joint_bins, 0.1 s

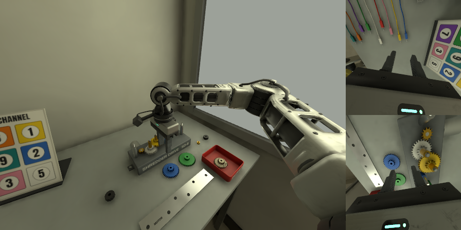R joints 100 41 -94 102 -83 90 -41, 443 -160 99, 0 0 -100, 98 20 0, 42. L joints 141 71 -126 106 -72 98 110, 382 366 182, 0 1 -100, 98 -21 0, 40. Torso joints 312. Base. Camera 122 -40 414, 79 -39 -47, -44 -90 0

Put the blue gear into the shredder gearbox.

124 133 125 140 122 123 135 97 128 128 128 128 128 128 128 94 128 128 128 128
